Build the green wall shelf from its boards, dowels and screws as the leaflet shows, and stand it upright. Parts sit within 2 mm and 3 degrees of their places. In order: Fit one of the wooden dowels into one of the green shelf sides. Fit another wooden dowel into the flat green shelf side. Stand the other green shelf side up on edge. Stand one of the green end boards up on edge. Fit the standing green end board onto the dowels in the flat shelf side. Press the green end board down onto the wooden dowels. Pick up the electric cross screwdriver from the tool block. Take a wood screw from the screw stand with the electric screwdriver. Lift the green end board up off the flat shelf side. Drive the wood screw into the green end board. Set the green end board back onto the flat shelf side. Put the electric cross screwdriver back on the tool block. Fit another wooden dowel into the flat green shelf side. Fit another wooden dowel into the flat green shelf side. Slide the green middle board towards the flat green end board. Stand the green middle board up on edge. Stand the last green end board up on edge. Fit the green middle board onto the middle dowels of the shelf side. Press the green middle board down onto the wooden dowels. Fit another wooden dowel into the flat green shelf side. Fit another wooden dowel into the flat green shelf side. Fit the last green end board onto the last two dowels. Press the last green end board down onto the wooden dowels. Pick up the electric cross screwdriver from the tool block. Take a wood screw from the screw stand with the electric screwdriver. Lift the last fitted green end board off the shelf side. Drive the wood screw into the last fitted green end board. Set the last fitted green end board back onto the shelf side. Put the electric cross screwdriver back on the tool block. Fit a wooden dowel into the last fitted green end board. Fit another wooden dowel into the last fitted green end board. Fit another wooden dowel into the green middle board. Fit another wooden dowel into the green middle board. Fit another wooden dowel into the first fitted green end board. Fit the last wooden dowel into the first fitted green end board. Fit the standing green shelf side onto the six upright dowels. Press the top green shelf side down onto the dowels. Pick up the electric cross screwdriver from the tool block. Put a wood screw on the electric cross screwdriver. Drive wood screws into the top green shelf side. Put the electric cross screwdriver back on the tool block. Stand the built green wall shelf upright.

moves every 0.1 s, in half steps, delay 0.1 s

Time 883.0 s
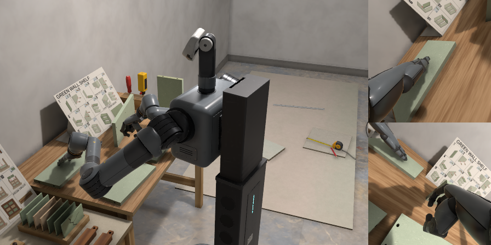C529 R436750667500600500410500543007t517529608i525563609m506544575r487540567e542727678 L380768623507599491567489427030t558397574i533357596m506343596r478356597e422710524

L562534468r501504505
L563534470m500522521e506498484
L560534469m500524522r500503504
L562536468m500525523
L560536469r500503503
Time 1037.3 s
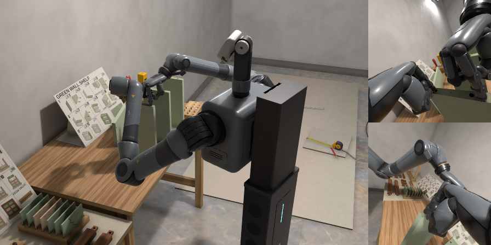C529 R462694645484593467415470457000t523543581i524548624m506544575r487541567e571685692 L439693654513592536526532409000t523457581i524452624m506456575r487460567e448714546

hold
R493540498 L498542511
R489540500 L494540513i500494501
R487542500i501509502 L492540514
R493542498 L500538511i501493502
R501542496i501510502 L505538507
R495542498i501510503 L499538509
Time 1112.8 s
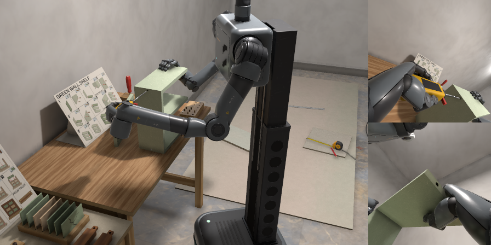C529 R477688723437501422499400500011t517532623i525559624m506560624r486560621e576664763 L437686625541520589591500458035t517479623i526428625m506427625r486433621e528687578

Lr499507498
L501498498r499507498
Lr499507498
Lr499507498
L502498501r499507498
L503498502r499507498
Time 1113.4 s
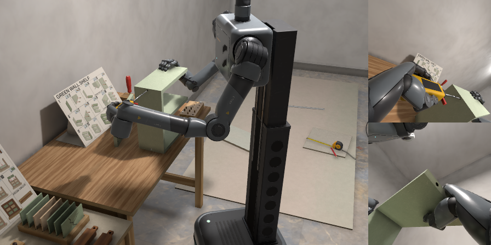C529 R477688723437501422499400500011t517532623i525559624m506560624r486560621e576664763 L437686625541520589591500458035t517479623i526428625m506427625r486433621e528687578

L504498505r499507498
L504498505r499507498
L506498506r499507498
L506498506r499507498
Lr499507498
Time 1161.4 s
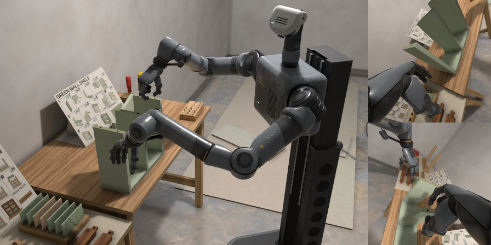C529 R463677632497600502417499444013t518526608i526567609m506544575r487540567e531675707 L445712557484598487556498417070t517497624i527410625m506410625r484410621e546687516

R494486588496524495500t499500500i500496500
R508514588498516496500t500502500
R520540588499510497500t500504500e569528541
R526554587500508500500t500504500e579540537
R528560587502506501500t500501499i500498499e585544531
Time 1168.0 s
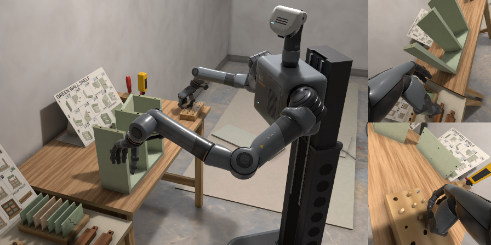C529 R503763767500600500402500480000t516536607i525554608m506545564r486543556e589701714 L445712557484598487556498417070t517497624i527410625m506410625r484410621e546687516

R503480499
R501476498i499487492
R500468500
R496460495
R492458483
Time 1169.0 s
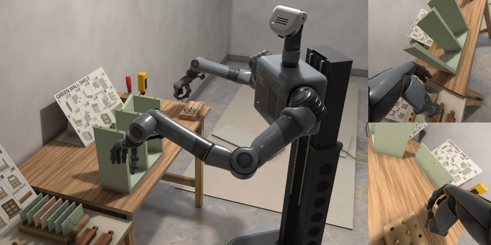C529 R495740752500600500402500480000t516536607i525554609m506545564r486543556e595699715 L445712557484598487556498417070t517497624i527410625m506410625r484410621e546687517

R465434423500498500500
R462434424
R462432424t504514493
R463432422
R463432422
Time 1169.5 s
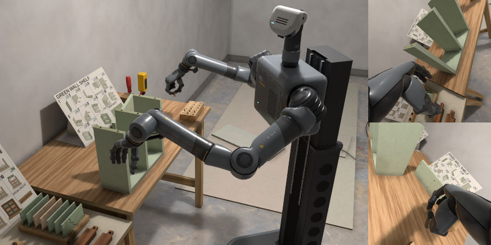C529 R485722731500600500402500479000t516536607i525554609m506545564r486543556e590697718 L445712557484598487556498417070t517497624i527410625m506410625r484410621e546687516

R465434423
R465434423
R463434422
R463434422
R463436422
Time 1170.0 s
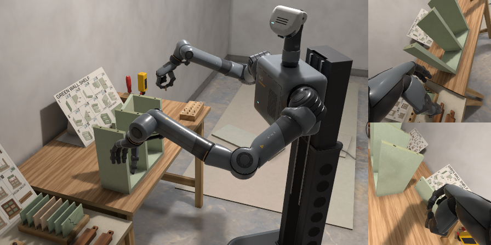C529 R474704710500600500402500479000t516536607i525554609m506545564r486543556e578692721 L445712557484598487556498417070t517497624i527410625m506410625r484410621e546687516

R462440421
R461444418
R459450414
R457454413
R458458412
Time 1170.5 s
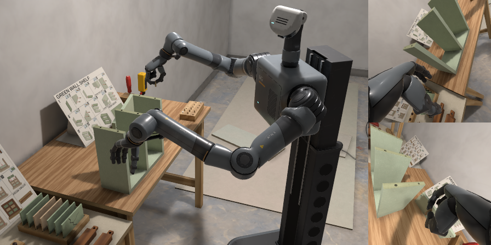C529 R462689688500600500402500479000t516536607i525554609m506545564r486543556e560682722 L445712557484598487556498417070t517497624i527410625m506410625r484410621e546687516

R457462410
R456468408
R455476407
R455482407
R453488405
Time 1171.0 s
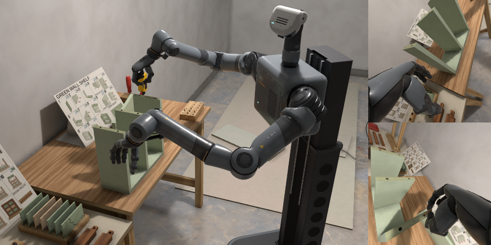C529 R450682663501600501402501479000t516536607i525554609m506545564r486543556e540673715 L445712557484598487556498417070t517497624i527410625m506410625r484410621e546687516

R452496403
R453502401t505513493i499487491
R453506401
R453508401
R453508398
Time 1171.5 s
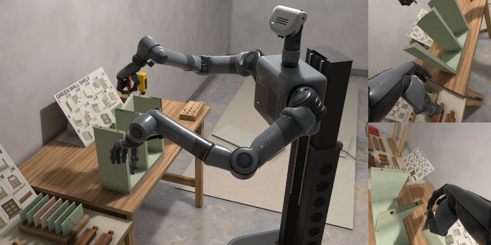C529 R437682638501600500402501479000t517536608i525554609m506545564r486543556e521673697 L445712557484598487556498417070t517497624i527410625m506410625r484410621e546687516

R453508398
R452510400
R452510400
R455508399
R457508403
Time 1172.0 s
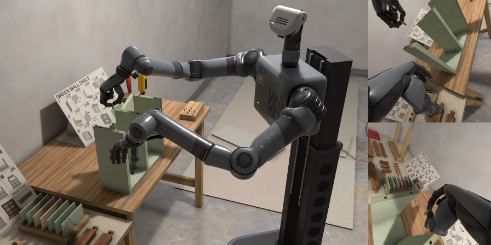C529 R423684611501600500402501479000t517536608i525554609m506545564r486543556e509669674 L445712557484598487556498417070t517497624i527410625m506410625r484410621e546687516

R462508414
R470514434
R482524462
R494526484
R499518494
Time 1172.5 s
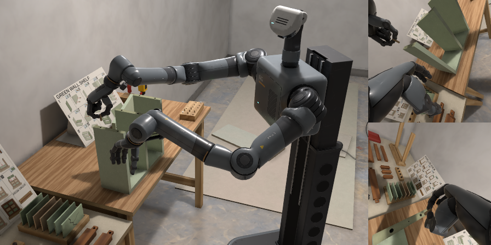C529 R416688597500600501402501478000t517536608i525554609m506545564r486543556e506666659 L445712557484598487556498417070t517497624i527410625m506410625r484410621e546687516

hold
hold
hold
hold
hold
hold
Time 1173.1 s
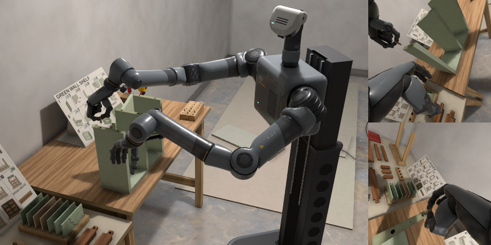C529 R416689597500600500402500478000t517536608i525554609m506545564r486543556e506667659 L445712557484598487556498417070t517497624i527410625m506410625r484410621e546687516

hold
R498508499t505514493i499486490
R497516501
R496520502t505515492
R496518502
R497514501
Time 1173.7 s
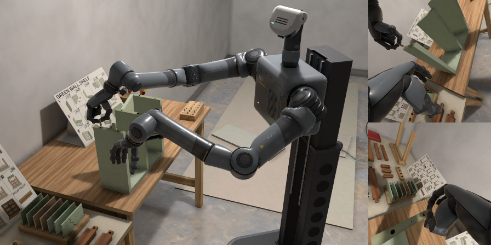C529 R415692597500600500402500478000t518536608i525554609m506545564r486543556e506668658 L445712557484598487556498417070t517497624i527410625m506410625r484410621e546687516

R497510501
R500508500
R500508500
R500510500
R502512501
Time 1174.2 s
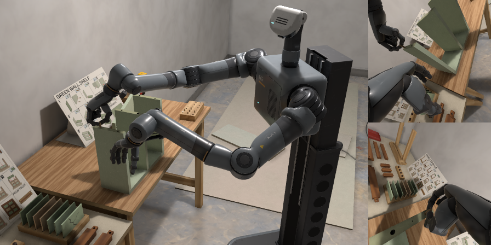C529 R415695597500600500402500478000t517536608i525554609m506545564r486543556e507669659 L445712557484598487556498417070t517497624i527410625m506410625r484410621e546687517

R501510498
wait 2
R500504500t503511495i499489493
R500500500t501504499i500496498
Rt500499500i500501500
R500496500t500499500
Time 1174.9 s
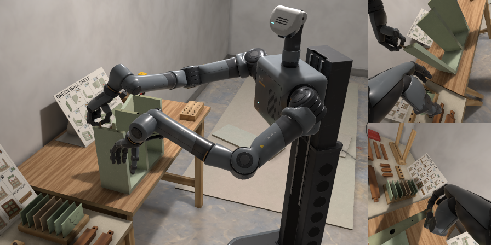C529 R415695597500600500402500478000t517535608i525554609m506545564r486543556e507669659 L445712557484598487556498417070t517497624i527410625m506410625r484410621e546687517

R497482498t500498499i500503500
R492470494t500498500i500503500
R487480491t501495499i501507500m500500502r500499502
R482500490t501495500i501507500m500499505r500499505
R487516494t500497500m500498507r500499505
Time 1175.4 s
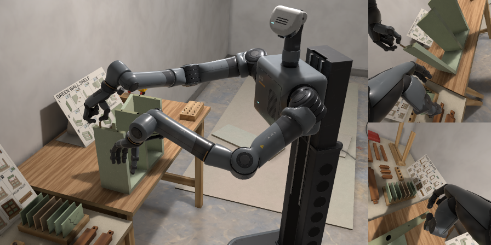C529 R412691596500600500402500478006t518530607i525561609m506545566r487542558e506666654 L445712557484598487556498417070t517497624i527410625m506410625r484410621e546687516

R496524499m500499507r500499505
R499534502m500500506r500499505e503512507
R497542501t500500501r500499504e504514508
R496548502t500499502r500499504
R494552501t500499503m500500501r500499502
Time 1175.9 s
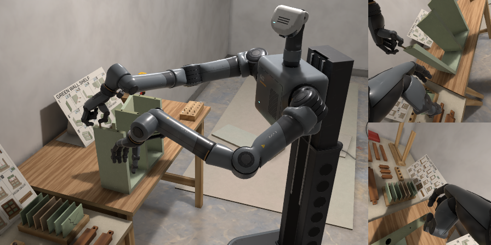C529 R412694596499600500402499478006t517531604i525563609m506544574r487541565e506667654 L446712557484598487556498417070t517497624i527410625m506410625r484410621e546687517

Rt500498505
R492544502t500497506
Rt501496507
Rt501496508
Rt501495508
R494548501t501495508
R497552501t501494508
hold
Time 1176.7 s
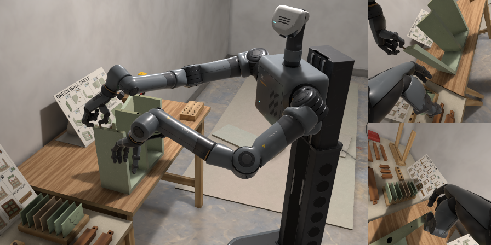C529 R413695596499600500402499478004t517533604i525563609m506544575r487540567e506667655 L446711557484598487556498417070t517497624i527410625m506410625r484410621e546687517

Rt500492509
R492550497t500490509 L491508496
Rt500489509
Rt501489509
R494548498t501488509 L491506496
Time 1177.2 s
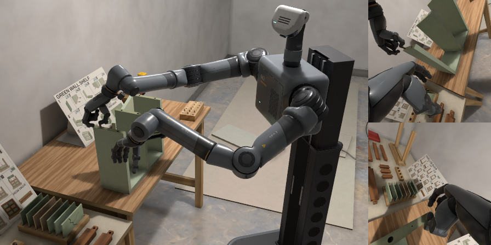C529 R413695596499600499402499478004t517533605i525563609m506544575r487540567e506667655 L446711557484598487556498417070t517497624i527410625m506410625r484410621e546687516

R494530498t501488509 L495506482
R495508504t501487509 L498506467
R502486516 L505506450
R516468533500502500500t501488505 L513502439
R535468562499504502500t500492502 L519498436
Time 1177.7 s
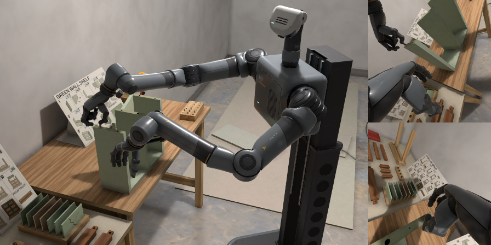C529 R412692597501600500402501478013t518523614i525563609m506544575r487540567e506667658 L446713548484598487556498417070t517497624i527410625m506410625r484410621e549687511

R550478587499504502500t499505495 L520496441
R554492599500504500500t499509494e525528606 L516498451
R552496598501506498500e530516602 L507502464
R551496595t500505497e535514594 L502502479
R553494594501504498500
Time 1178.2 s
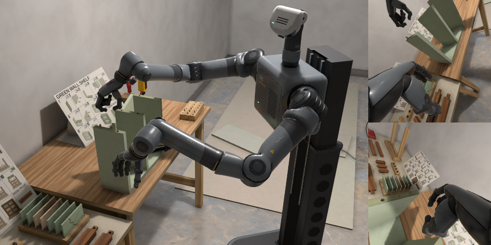C529 R426688620499600500402499483009t518528609i525563609m506544575r487540567e514673685 L449712535484598487556498417070t517497624i527410625m506410625r484410621e553687507

R554492595501504498500
R556492596501506498500
R556494596
R554496595499504497500
R553498593501506498500 L501500498
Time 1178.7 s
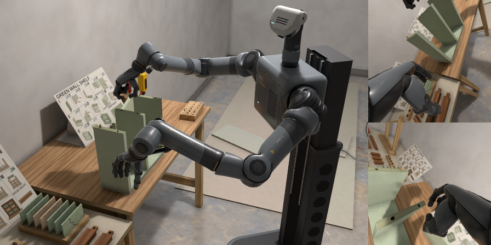C529 R440686645499600500401499487007t518530608i525563609m506544575r487540567e529675706 L450712535484598487556498417070t517497624i527410625m506410625r484410621e553687507

R553502593501506498500
R553510593501504498500
R553516593501504498500
R552522591501504498500
R551528590501504498500
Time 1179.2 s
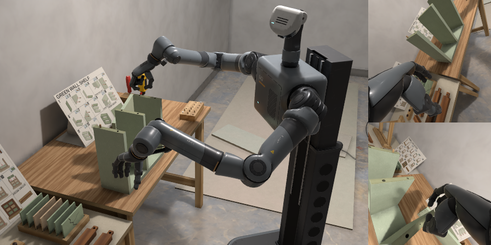C529 R455688670499600500400499492007t518530608i525563609m506544575r487540567e551675721 L450712535484598487556498417070t517497624i527410625m506410625r484410621e553687506

R552534588501504498500
R550538587501504498500
R548544586501504498500
R547548585501506498500
R547552585501506498500
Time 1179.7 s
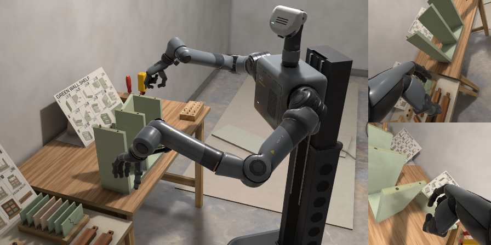C529 R469698693499600500400499496007t518530608i525563609m506544575r487540567e574684724 L450712535484598487556498417070t517497624i527410625m506410625r484410621e553687506

R546556582501504498500
R544560578501504498500
R542564577501506498500
R541566576501506498500
R541566576500504500500
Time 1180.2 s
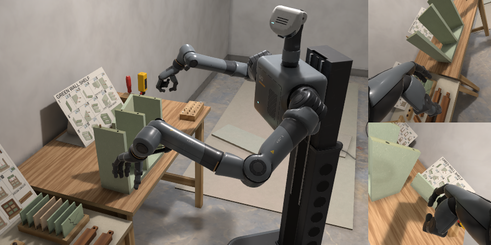C529 R481714714500600500400500501007t518530608i525563609m506544575r487540567e592692720 L450712535484598487556498417070t517497624i527410625m506410625r484410621e553687506

R542566574500504500500
R542566574500506500500
R541566576500506500500
R540566573501504498500
R540566573501504498500
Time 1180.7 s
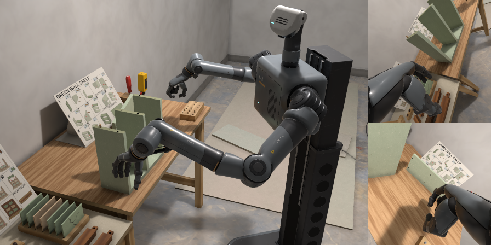C529 R493732735500600499400500505007t518530608i525563609m506544575r487540567e604696715 L450712535484598487556498417070t517497624i527410625m506410625r484410621e553687506

R541564576502506501500
R541564576502506501500
R542564574500504500500
R540562570500504500500
R534556564500506500500
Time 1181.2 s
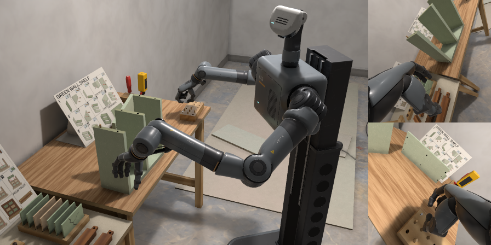C529 R505750754500600499400500509007t518530608i525563609m506544575r487540567e607697713 L450712535484598487556498417070t517497624i527410625m506410625r484410621e553687506

R527544550
R520530535
R511516519
R503504507502502501500 L500500500
hold
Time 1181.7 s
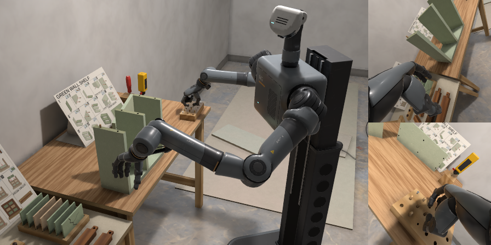C529 R510759764500600499401500512007t518530608i525563609m506544575r487540567e606698713 L450712535484598487556498417070t517497624i527410625m506410625r484410621e553687506

hold
R503510499
R503520499
R500524500
R498520499
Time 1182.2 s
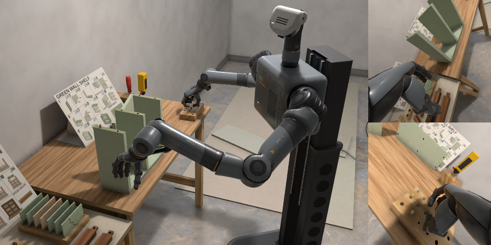C529 R511761764500600500401500512007t518530608i525563609m506544575r487540567e605699712 L450712535484598487556498417070t517497624i527410625m506410625r484410621e553687507

R500512500
hold
hold
Ri500498500
Rt500502500i500495500
hold
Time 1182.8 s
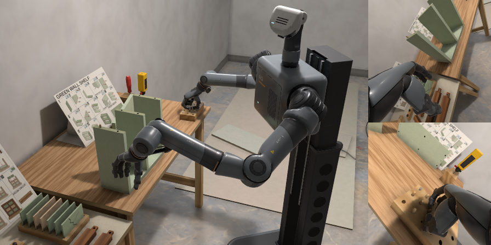C529 R511763764500600500401500512007t518530608i525562609m506544575r487540567e605700712 L450712535484598487556498417070t517497624i527410625m506410625r484410621e553687507

Rt500503500i500495500
Rt500503500i500495500
Rt500503500i500495500
Rt500503500i500495500
Rt500504500i500495500
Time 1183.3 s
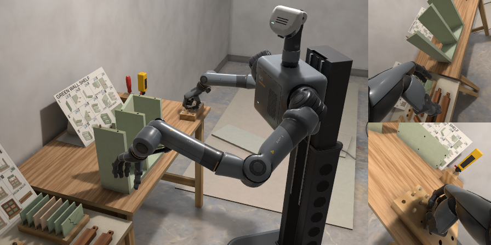C529 R511763764500600500401500512000t518533608i525555609m506544575r487540567e605700712 L450712535484598487556498417070t517497624i527410625m506410625r484410621e553687507

Rt500501499i500498499
Rt501505497i500496496m500500498r500500498
Rt501508495i499493494m500500497r500500497
R500500500
Rt501509496i499491495m500500497r500500497
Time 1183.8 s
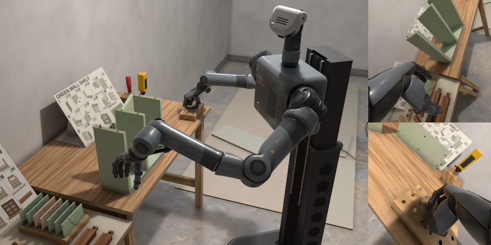C529 R510763764500600500401500512000t517535607i525554608m506544572r487540564e605700712 L450712535484598487556498417070t517497624i527410625m506410625r484410621e553687506

Rm500500497r500500497
Rt502507498i500492496m500500497
Rt502504499i500495497m500500497r500500497
Rt502503499i500496498m500500497
Rm500500497r500501497
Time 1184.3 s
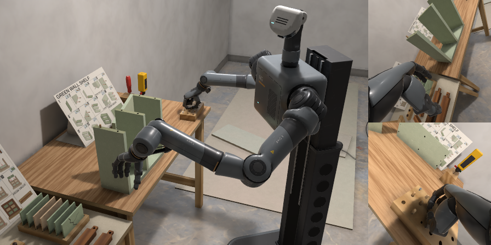C529 R510763764500600500401500512000t517535607i525554609m506544568r487540560e605700712 L450712535484598487556498417070t517497624i527410625m506410625r484410621e553687506

Ri500495497m500500497
R500492500t501505498i499494496r500501498
R500484500i499493496m500501498r500501499
R500478500t501507498r500501499
R500476500i499492496r500501499
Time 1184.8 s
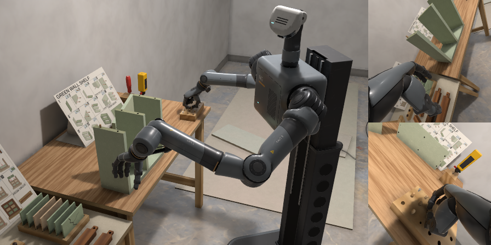C529 R510761764500600500401500512000t517535607i525553609m506544564r487542557e605699712 L450712535484598487556498417070t517497624i527410625m506410625r484410621e553687507

R501470498r500501499
R501462496t502506497
R494460484
R486460467
R478456444
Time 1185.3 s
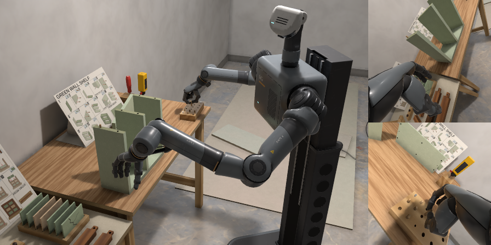C529 R509752762500600500401500512000t517535607i524553609m506545564r486543556e608696713 L450712535484598487556498417070t517497624i527410625m506410625r484410621e553687507

R470450427
R466448414t502508496i499492494
R466446412t503510496i499490493
R464446413t503511495i499489492
R464444413t503512494i499488491
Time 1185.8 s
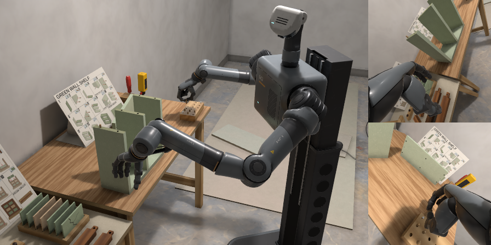C529 R501738741500600500401500512000t517535607i524553609m506545564r486543556e609697713 L450712535484598487556498417070t517497624i527410625m506410625r484410621e553687507

R464444413t503514493i499487490
R464444413
R464446413e463494516
R464446413
R466444412
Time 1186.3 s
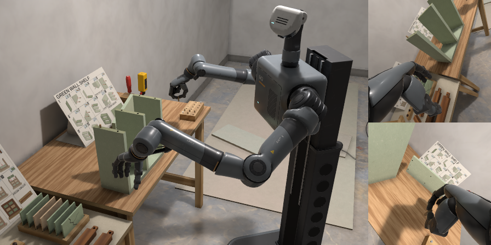C529 R490723718500600500401500512000t516535607i524553609m506545564r486543556e600696716 L450712535484598487556498417070t517497624i527410625m506410625r484410621e553687507

R466444412500502500500
R464444413
R464444413
R464444413
R464442413
